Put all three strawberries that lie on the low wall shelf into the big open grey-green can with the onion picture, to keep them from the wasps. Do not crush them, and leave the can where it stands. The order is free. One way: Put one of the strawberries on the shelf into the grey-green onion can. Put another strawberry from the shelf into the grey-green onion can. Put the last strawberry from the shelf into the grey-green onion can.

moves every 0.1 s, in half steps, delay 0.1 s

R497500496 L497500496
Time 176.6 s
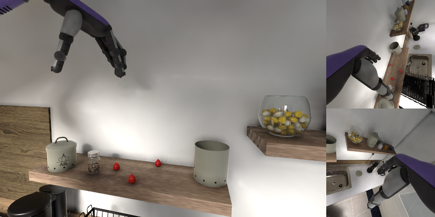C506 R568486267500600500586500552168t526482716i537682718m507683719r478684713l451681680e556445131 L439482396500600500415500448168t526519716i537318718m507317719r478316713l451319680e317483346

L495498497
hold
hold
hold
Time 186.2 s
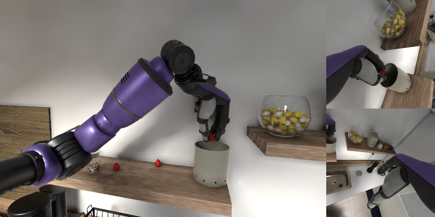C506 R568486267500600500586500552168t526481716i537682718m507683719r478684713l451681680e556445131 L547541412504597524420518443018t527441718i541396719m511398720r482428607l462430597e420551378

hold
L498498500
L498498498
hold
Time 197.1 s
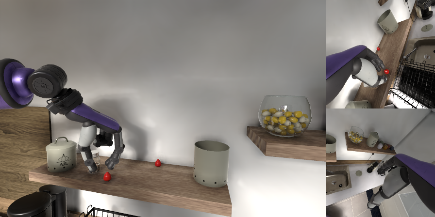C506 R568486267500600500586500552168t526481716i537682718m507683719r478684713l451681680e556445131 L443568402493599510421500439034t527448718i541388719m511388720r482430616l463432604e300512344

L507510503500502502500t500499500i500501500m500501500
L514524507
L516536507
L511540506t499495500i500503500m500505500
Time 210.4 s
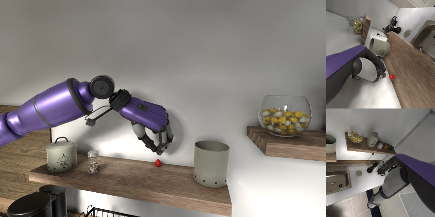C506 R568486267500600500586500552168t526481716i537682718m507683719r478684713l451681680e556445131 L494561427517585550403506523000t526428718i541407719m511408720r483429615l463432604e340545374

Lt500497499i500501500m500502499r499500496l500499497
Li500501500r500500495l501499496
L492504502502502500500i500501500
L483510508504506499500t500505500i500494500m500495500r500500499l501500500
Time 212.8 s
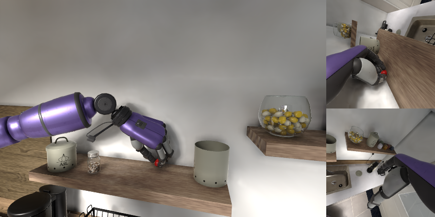C506 R568486267500600500586500552168t526481716i537682718m507683719r478684713l451681680e556445131 L493578435523581554408500540016t527440717i541397719m511398719r483430616l463431605e335544372

Lt500501500i500499500m500505500
Lm500505500
L494500501502498500500m500501500
L494500501t500494499i500504499r500500498l501500498
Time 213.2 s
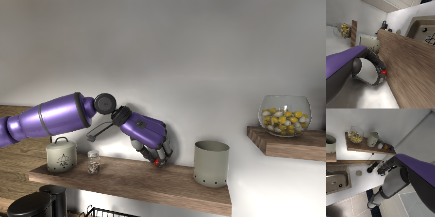C506 R568486267500600500586500552168t526481716i537682718m507683719r478684713l451681680e556445131 L493578435523581554408500540014t526441718i542397719m511403719r483430616l463431605e335544372

L494500499r500500495l501500496
Lt500495499r500500495l501500495
Lm500501499r500500495l500499496
Li499501500r499499496l500499497
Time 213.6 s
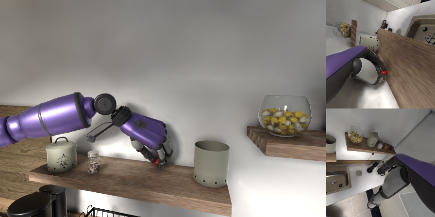C506 R568486267500600500586500552168t526481716i537682718m507683719r478684713l451681680e556445131 L493578435523581554408499539011t526438718i542400719m511402719r483430611l463431600e335544372

L494498499500498498500l500499497
L492486493500496498500r499498498
L493468487498492498500
L493444477493486497500t500499500i500502500r500499499
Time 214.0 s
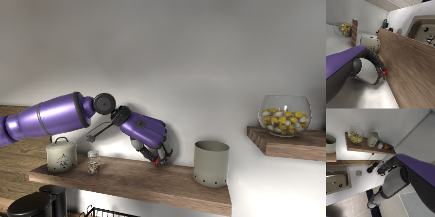C506 R568486267500600500586500552168t526481716i537682718m507683719r478684713l451681680e556445131 L493576435522581554407500537009t527436717i541400719m511403719r482428607l462430597e335544372

L495426468491480496500t500499500
L501418465489476494500t500499501i500502500m500502501r500502509l501502508
L503446475493484495500t500497501i500505500m500504501
Lt500497500m500505500
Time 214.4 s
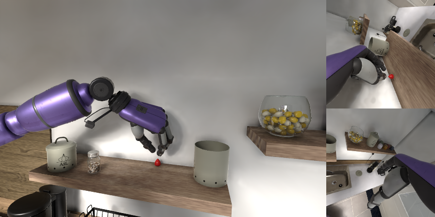C506 R568486267500600500586500552168t526481716i537682718m507683719r478684713l451681680e556445131 L493561428517584551403506522006t527435717i541402719m511404719r483430612l463432601e338545374

R498500498 L498510498500502500500t500495500i500505500
L494508501t500495500i500504500
hold
Lm500502500r500500499l500500499
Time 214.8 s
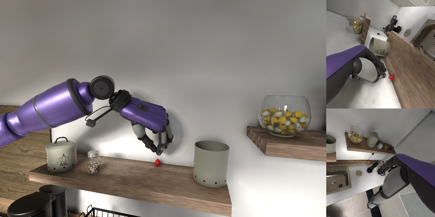C506 R568486267500600500586500552168t526481716i537682718m507683719r478684713l451681680e557445130 L494561428517584551403506522000t527429718i541408720m511408719r482430616l463432604e340546374

Lt500497499i500502499r500499496l501499496
R496498499 L492502502500502500500t500498499r500500496
L484510512502510500500t500505499i500494500m500494500r500500499l501500499
L475514518504518501500t499514500i501487500m500484500r500500502l500501502
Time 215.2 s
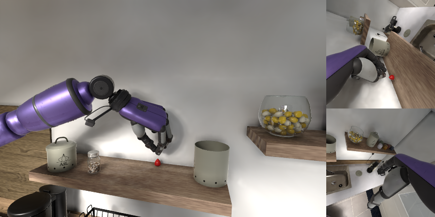C506 R568486267500600500586500552168t526481716i537682718m507683719r478684713l451681680e557445130 L493561428518584551403506524000t527429717i542409719m511409719r483430612l463431601e339545374

L469518519506524501500t499518500i500479501m500480500r500500504l500500503
L469518519506526501500t500514500i500485500
L469522519505526503500t500507500l501500501
L473522518505524503500
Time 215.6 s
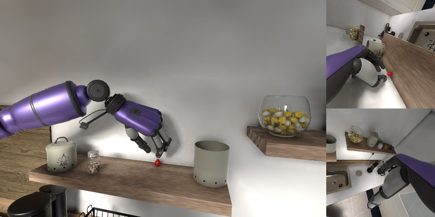C506 R568486267500600500586500552168t526481716i537682718m507683719r478684713l451681680e557445130 L488566432528582551411502545033t526448717i542389719m511388719r483430616l463431604e332540371

L477526515505520503500
L480522510502514502500
L486512503
hold
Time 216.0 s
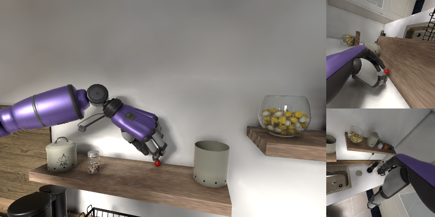C506 R568486267500600500586500552168t526481716i537682718m507683719r478684713l451681680e557445130 L486570435533580549417501555034t526449717i542388719m511388719r483430616l463432604e330538370

hold
hold
hold
L504506501t500499500i500501500m500501500
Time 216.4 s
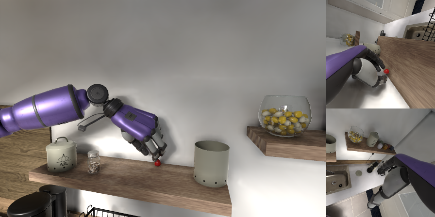C506 R568486267500600500586500552168t526481716i537682718m507683719r478684713l451681680e557445130 L486570435532581549416500555034t526449717i542388719m511388719r483430616l463432604e330538370

L517514505t500498500i499500500r500500499l500500499
L524524505500500502500t501497500r500499495l500499496
L520528508t500499500r500500499l501500500
L511526504t500498500i500501500m500501500r500499498l501500499
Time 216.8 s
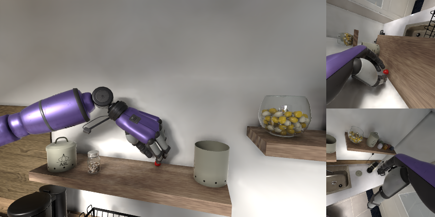C506 R569486267500600500586500552168t526481716i537682718m507683719r478684713l451681680e557445130 L492575436531582549416499555031t526446717i541388719m511389719r483430613l463431602e337546373

L500520498t500496500i501504500m500505500r500500503l500501503
L493508497l500500502
L491502498t500497500i500504500m500505500
Lt500497500i500504500m500505500
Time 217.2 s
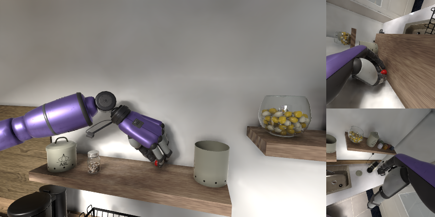C506 R568486267500600500586500552168t526481716i537682718m507683719r478684713l451681680e557445130 L492578436531581549416499555023t527442717i541393719m511394719r483430616l463432604e337547373

Lt500497500i500504500m500505500
Lt500497500i500504500m500505500
Lt500497500i500504500m500505500
Lt500496500i500505500m500505500
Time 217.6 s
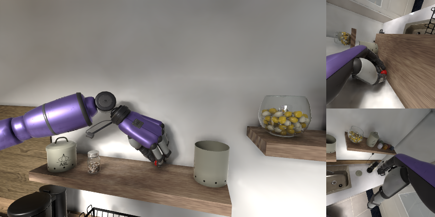C506 R568486267500600500586500552168t526481716i537682718m507683719r478684713l451681680e557445130 L493578436531581549416499555015t527439717i541396719m511400719r483430616l463432604e337546373

L492500500t500501500i500499500m500501500
L492500502502500498500t500497499i500501499m499501499r500500498l501500498
L492500502r500500495l501499496
Lt500496499i500502500r500500495l501499495
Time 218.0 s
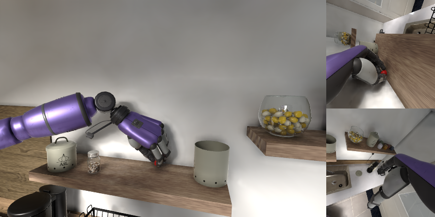C506 R568486267500600500586500552168t526481716i537682718m507683719r478684713l451681680e557445130 L492578437532581550416500555013t527439717i542398719m511402719r483430613l463431602e336546373

Lr500500495l500499496
Lr500499496l500499496
L493498497500498498500r499499497
L492486493498494498500r499498498
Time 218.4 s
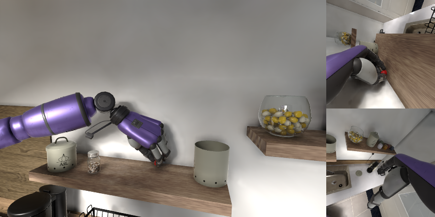C506 R568486267500600500586500552168t526481716i537682718m507683719r478684713l451681680e557445130 L492577437532581550416500554012t526438717i542398720m510402719r483429608l462430597e336545372

L491468486496492499500m500501500
L493446477493486497500r500499499
L495430468491478496500m500501500
L499422465491474494500t499500501i500503500m501502500r500502509l501502508
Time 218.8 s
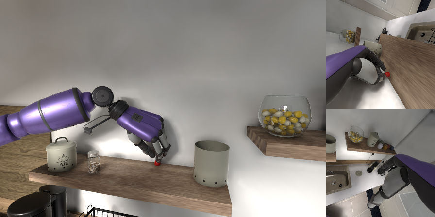C506 R568486267500600500586500552168t526481716i537682718m507683719r478684713l451681680e557445131 L492570433529583549411503546008t527436717i542399719m510403719r483428607l462430596e335544372

L501450477495484495500t499498501i500505500m501504500
L498484492t500497500i500505500m500504500
R498500500 L496508501500502500500t500495500i500505500m500504500
Lt500496500i500505500
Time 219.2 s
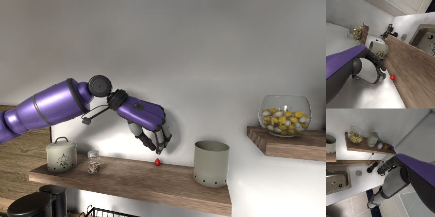C506 R568486267500600500586500552168t526481716i537682718m507683719r478684713l451681680e557445130 L493561429525584549407506537000t526433717i542405720m511408719r483430616l463432604e337544373

Lt500496500
Lt500501500i500501500
Lt500497499i499502499m500502499r500499497l500500498
L490502502502502500500t500498499i499501499m500501499l500500497
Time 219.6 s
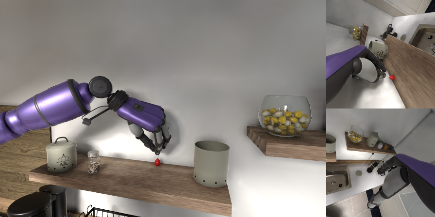C506 R568486267500600500586500552168t526481716i537682718m507683719r478684713l451681680e557445130 L493561429525584548408506537000t526431717i542408719m511409719r483430615l463432604e337544373

L482510512504510501500t500504500i500494500m500494500r500500498l501500498
L471520518509520502500t500514501i502485501m500484501r500500502l501500501
L464526522509524502500t500518501i501481501m500480501l501500502
L464530522509522502500i500486500r500500502
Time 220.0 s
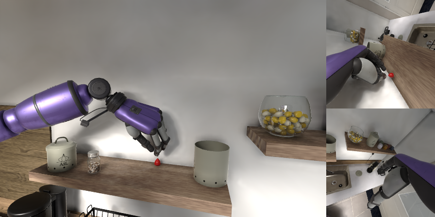C506 R569487267500600500586500552168t526481716i537682718m507683719r478684713l451681680e557445130 L489565433530581550413502550021t526442718i542395720m511394719r483429615l463432603e333541371

L469528519505512503500l500500501
L478526511
L487514505
hold
